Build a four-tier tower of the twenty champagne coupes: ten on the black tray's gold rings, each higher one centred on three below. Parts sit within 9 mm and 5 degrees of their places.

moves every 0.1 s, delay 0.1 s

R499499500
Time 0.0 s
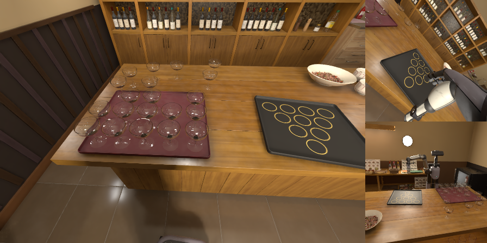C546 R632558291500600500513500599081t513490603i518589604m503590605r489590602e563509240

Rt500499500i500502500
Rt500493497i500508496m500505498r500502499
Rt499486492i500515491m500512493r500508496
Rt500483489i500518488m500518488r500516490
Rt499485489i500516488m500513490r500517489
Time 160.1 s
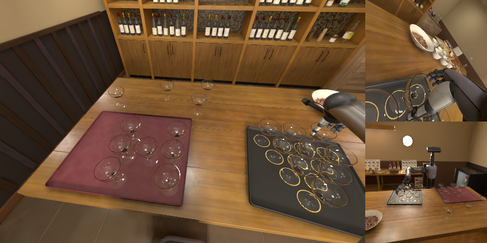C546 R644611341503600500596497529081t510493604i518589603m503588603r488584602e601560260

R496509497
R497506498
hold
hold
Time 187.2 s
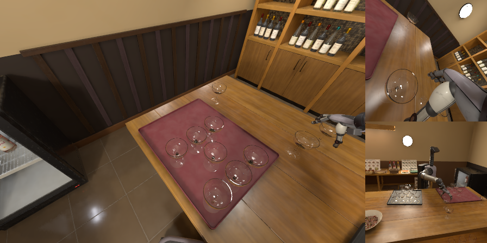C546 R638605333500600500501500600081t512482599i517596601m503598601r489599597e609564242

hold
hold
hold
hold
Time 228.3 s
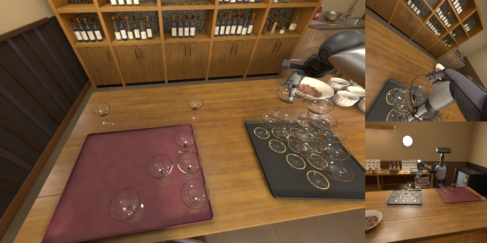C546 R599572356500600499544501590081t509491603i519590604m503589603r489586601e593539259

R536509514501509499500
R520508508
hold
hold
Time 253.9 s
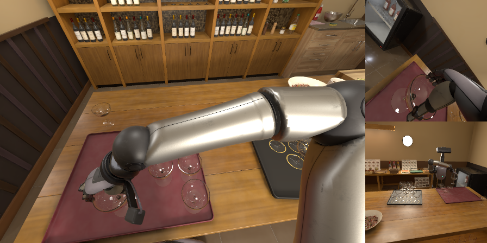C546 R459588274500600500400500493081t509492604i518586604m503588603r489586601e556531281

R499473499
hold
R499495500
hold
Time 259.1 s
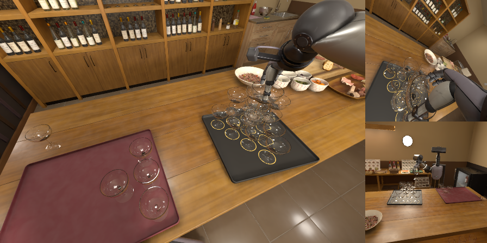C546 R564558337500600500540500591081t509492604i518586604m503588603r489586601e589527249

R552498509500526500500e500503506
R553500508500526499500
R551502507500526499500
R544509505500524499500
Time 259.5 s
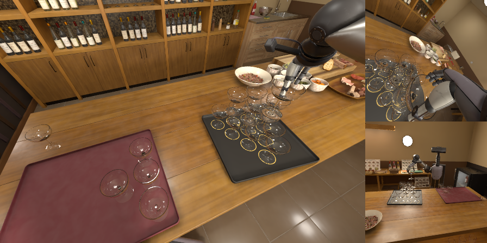C546 R583557340500600500567500574081t509492604i518586604m503588603r489586601e588527251

R534518503500522499500
R523531501501522499500
R515540500501523499500e501507510
R510541500500522500500e501508512
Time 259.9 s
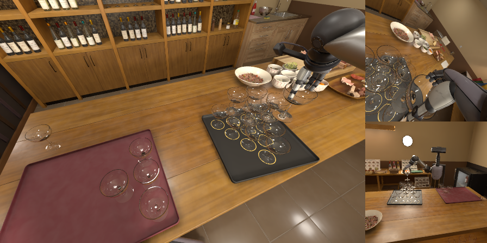C546 R592564341500600500581500558081t509492604i518586604m503588603r489586601e588528253

R506536500500519500500
R503523500500512500500
hold
hold
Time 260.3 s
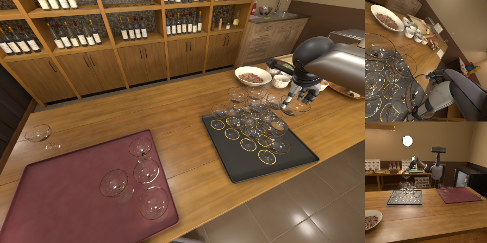C546 R594575341500600500591500541081t509492604i518586604m503588603r489586601e588530256

R499500498
hold
hold
R497506500
R495513500501500499500
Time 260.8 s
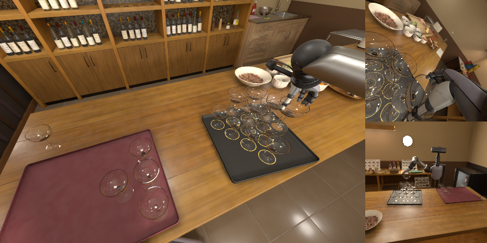C546 R594575341500600500591500541081t509492604i518586604m503588603r489586601e588530256

R495520501
R496523502
R497524504
R497523505
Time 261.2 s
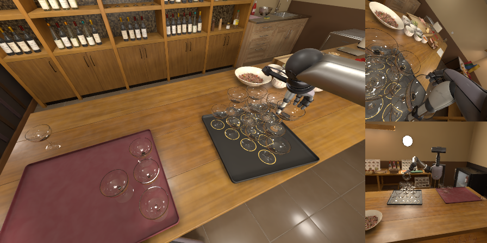C546 R594580342501600501591499541081t509492604i518586604m503588603r489586601e588531257

R497520504
R497515503
R498510501
R498506501
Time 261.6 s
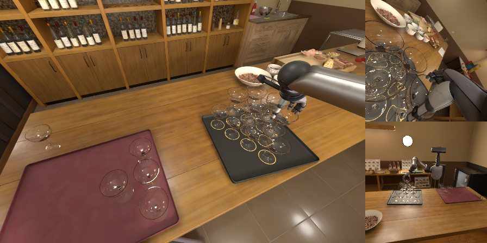C546 R593588343501600501591499541081t509492604i518586604m503588603r489586601e588533259

hold
hold
R499501499
Re503504499
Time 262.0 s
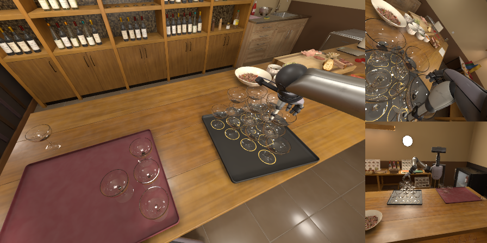C546 R593589344501600501591499541081t509492604i518586604m503588603r489586601e588533260

hold
hold
hold
hold
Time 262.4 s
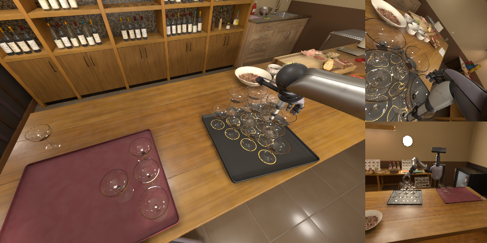C546 R593589344501600501591499541081t509492604i518586604m503588603r489586601e588534260

Rt500506501i500498500m500498500r500498500
R499500499t499500500i500500501m500499500r500500501
R500499499t500498499i500502500m500501500r500501500
R500498500t500497499i500503500m500503500r500503500
R500497500t500497499i500503500m500504500r500504500
R500495500t501493496i500508497m500507498r500509498
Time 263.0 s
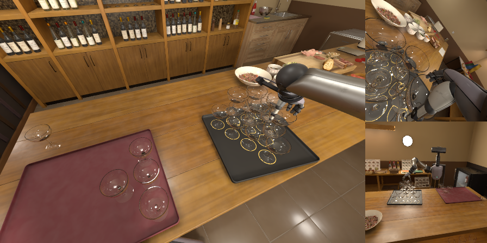C546 R593589344501600501591499541081t510490603i518588604m503590603r489587602e588534260

R499492500t501491495i500509495m500508497r501510496
R499487500t501495497i499507496m501506497r501507496
R499481499t502497499i499503498m501502499
R499475499t504498500
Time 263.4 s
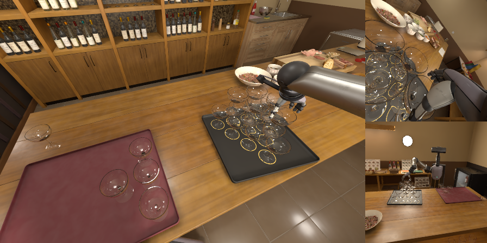C546 R593587344501600501591499541081t510482599i518597600m503598601r489597598e588533260

R499475499t503499500
R498477500499500501500t500500499
R498485500t499501500
hold
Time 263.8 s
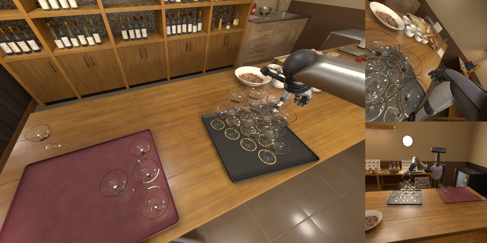C546 R593580344500600501591499541081t514481599i517598600m504598601r489598597e587531259

hold
R499498499i500499500
hold
hold
hold
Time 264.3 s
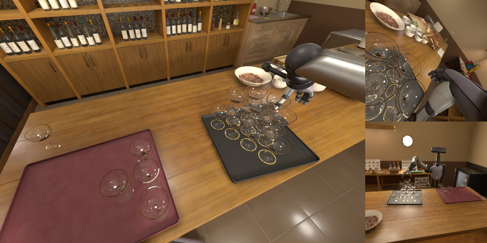C546 R593578344500600500591500541081t512481599i517597600m504598601r489598597e586531259

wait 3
R498498499 B500500502
B500501510
B500503522
R498499500 B499505534
B499506545
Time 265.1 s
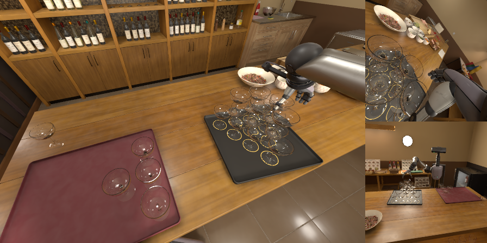C546 R593578344499600500591500541081t512481599i517597600m504598601r489598597e585531260

B498506555
B498507564
B498509571
B499510577
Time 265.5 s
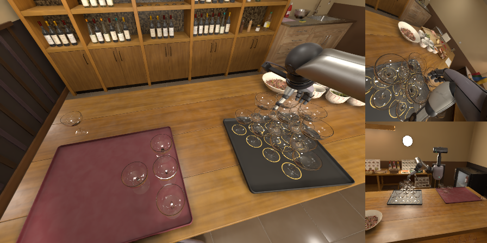C546 R593578344500600500591500541081t512481599i517597600m504598601r489598597e586531259

B498510581
B498510583
B498510583
B498509582
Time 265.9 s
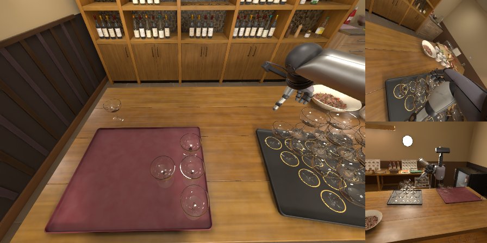C546 R593578344500600500591500541081t512481599i517597600m504598601r489598597e584531261

B498509578
B498509573
B498508566
B498507558
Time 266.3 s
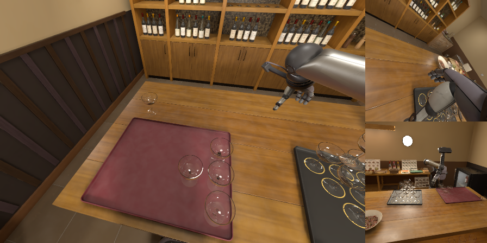C546 R593578344500600500591500541081t512481599i517597600m504598601r489598597e585531261

B499506548
B500504537
B500503526
B500502514
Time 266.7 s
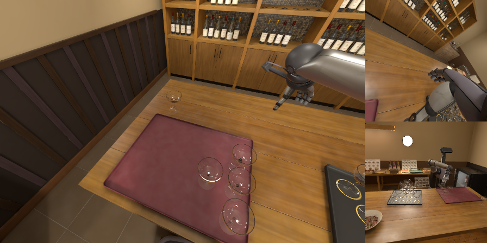C546 R594578344500600500591500541081t512481599i517597600m504598601r489598597e586531259

B500501507
B501501511
B501502522
B502503535
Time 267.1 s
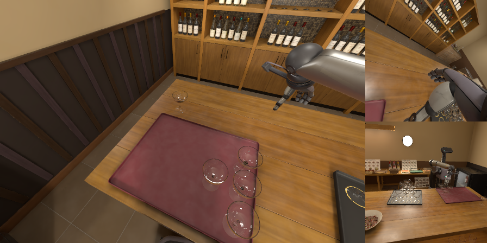C546 R593578344500600500591500541081t512481599i517597600m504598601r489598597e586531259

B503505547
B504506557
B505507565
B505507572
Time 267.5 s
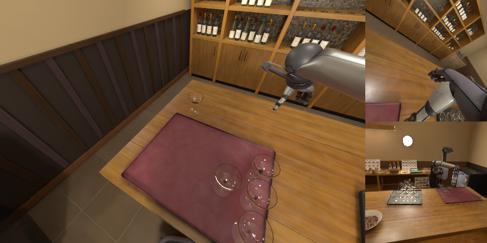C546 R593578344500600500591500541081t512481599i517597600m504598601r489598597e586531259

B505508578
B505509582
B506509584
B506508583
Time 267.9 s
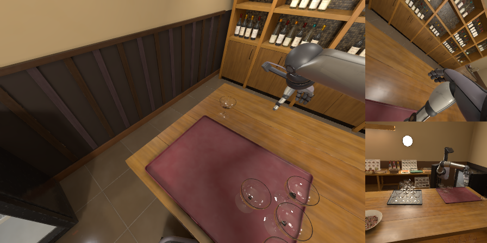C546 R593578344500600500591500541081t512481599i517597600m504598601r489598597e586531259

B506508581
B505508577
B505508572
B504507564
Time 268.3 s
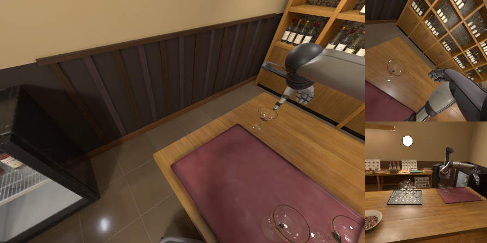C546 R593578344500600500591500541081t512481599i517597600m504598601r489598597e586531259

B504506555
B503504545
B503503535
B502502523
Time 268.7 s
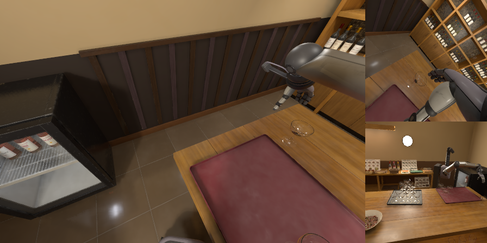C546 R594578344500600500591500541081t512481599i517597600m504598601r489598597e587531259

hold
hold
hold
hold
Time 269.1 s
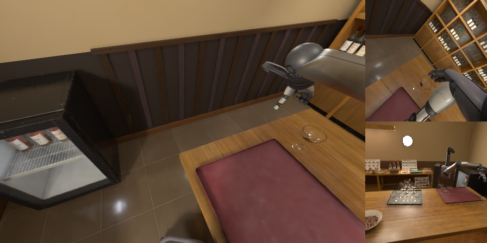C546 R593578344500600500591500541081t512481599i517597600m504598601r489598597e586531259

hold
hold
R505502500
R513505499500499500500
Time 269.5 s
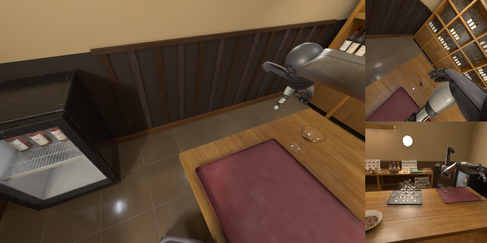C546 R593578344500600500591500541081t512481599i517597600m504598601r489598597e586531259

R526511500500497500500
R538516500500495500500
R548522501500493500500
R554528501500492500500e523525493
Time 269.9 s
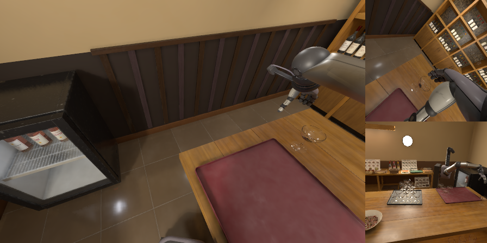C546 R600580344500600500590500543081t512481599i517597600m504598601r489598597e589533258

R556533500500491499500
R556536500500490499500
R555538500501490499500
R553539501501491499500
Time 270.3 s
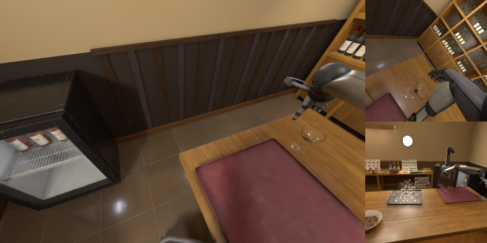C546 R617590344499600499586501551081t512481599i517597600m504598601r489598597e595540256

R550540500501491500500
R546539500500492500500
R537532500500493499500
R528524500501495499500
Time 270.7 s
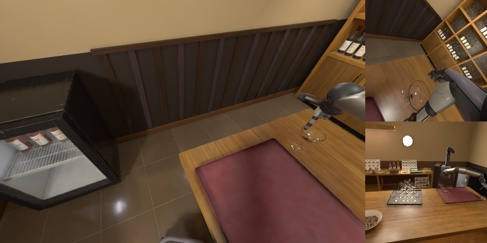C546 R633603345499600500580501560081t512481599i517597600m504598601r489598597e599548257

R516514500501497499500
hold
hold
hold
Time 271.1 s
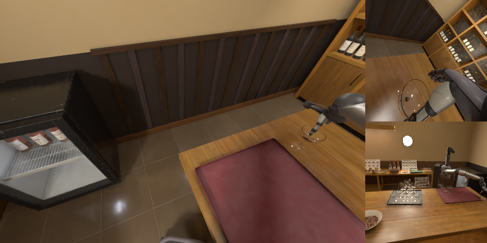C546 R641609345500600500577500563081t512481599i517597600m504598601r489598597e600553258

hold
R499502499
R499506499
R499513499
R499519499
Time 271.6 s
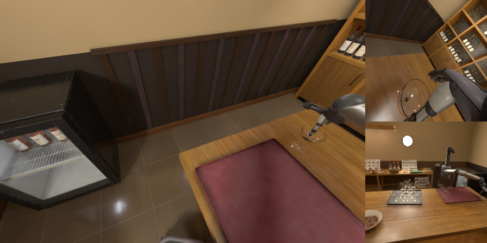C546 R641610345500600500578500563081t512481599i517597600m504598601r489598597e600553259

R499520499
R499517499
R498510500e502507501
hold
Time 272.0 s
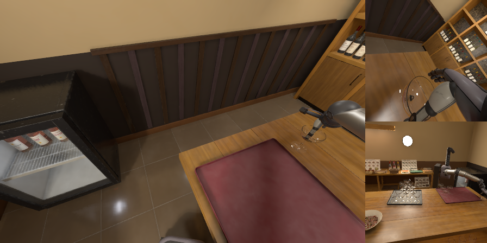C546 R641616345500600500578500563081t512481599i517597600m504598601r489598597e600555259

hold
hold
R499499499
hold
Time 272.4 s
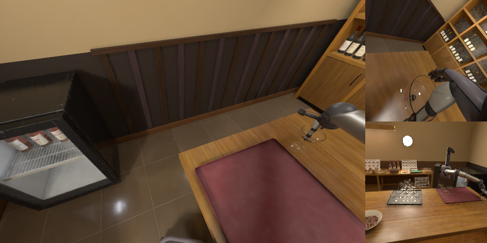C546 R641618345500600500578500563081t512481599i517597600m504598601r489598597e601556259

Rt502502502i501497502m500496502r500495502
Rt501508503i501495502m499495501r499495502
Rt498505502i501495502m499495501r499495502
Rt496511503i500495502m500495501r499495502
Rt497511503i500495502m500495501r500495502
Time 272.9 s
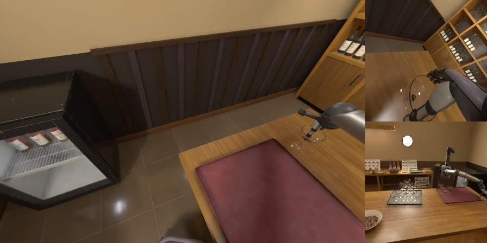C546 R641618345500600500578500563081t512487602i518592602m503593602r489593599e601556259

Rt496510503i500495502m500495501r500495501
Rt495510502i500495501m500495500r500495501
Rt494511502i500495502m500495501r500495501
Rt495512502i500495501r500495501
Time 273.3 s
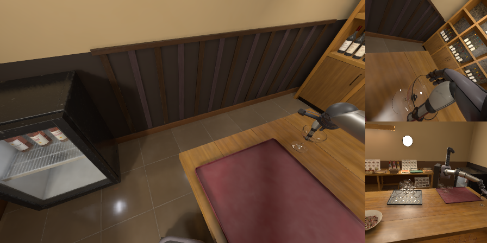C546 R641618345500600500578500563081t508493604i518588603m503589602r488588601e601556259

Rt497513502m500495501
Rt500513503
Rt503514503r501495501
Rt504512503
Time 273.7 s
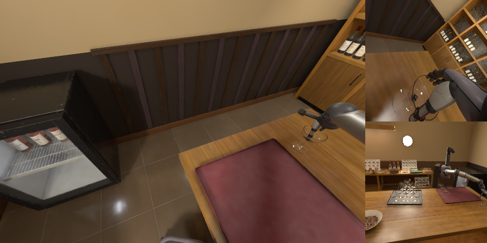C546 R641618345500600500578500563081t505492603i518587603m503589603r488588601e601556259

hold
R499498499
R499492499
R499483499
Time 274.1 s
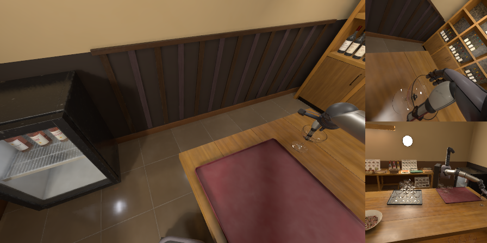C546 R641618345500600500578500563081t509493604i519587603m503589603r489588601e601556259

R499467500
R498452500
R498438500
R498430499
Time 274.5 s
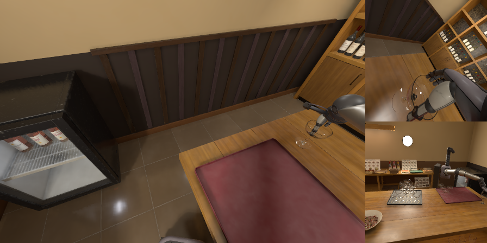C546 R641608345500600500578500563081t509493604i519587603m503589603r489588601e600554258

R499428499
R498431499e490483505
R498442499
R498455499
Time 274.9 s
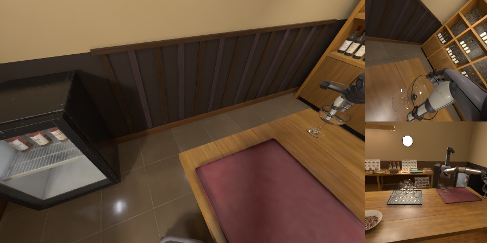C546 R641586345500600500578500563081t509493604i519587603m503589603r489588601e598547258

R499473499
hold
R499494499
hold
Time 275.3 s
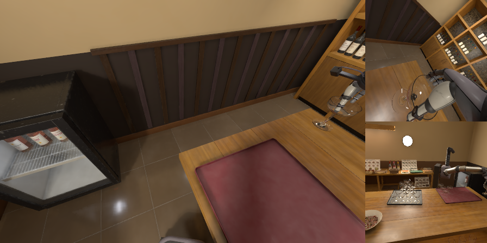C546 R641578345500600500578500563081t509493604i519587603m503589603r489588601e596544260

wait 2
R498498499
B498499497
B494496487
B487492472
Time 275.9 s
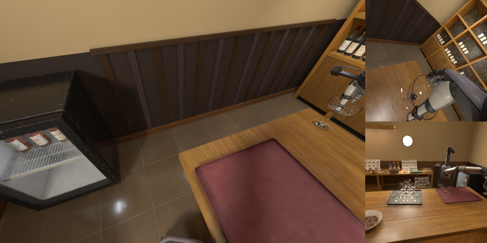C546 R641578345500600500578500563081t509493604i519587603m503589603r489588601e596544260

B479487457
B473483444
B468481434
B464480427
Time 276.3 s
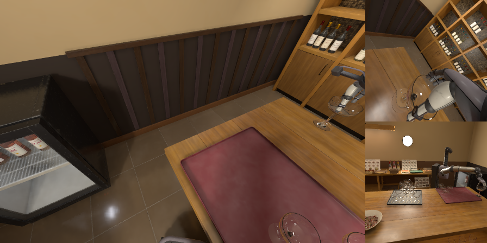C546 R641578344500600500578500563081t509493604i519587603m503589603r489588601e596544259

B462479423
B462478422
B464479425
B467481432
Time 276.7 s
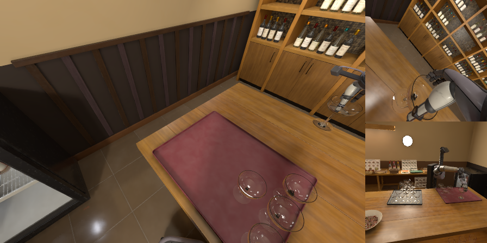C546 R641578345500600500578500563081t509493604i519587603m503589603r489588601e595544260

B472484441
B478487453
B484490466
B492494482
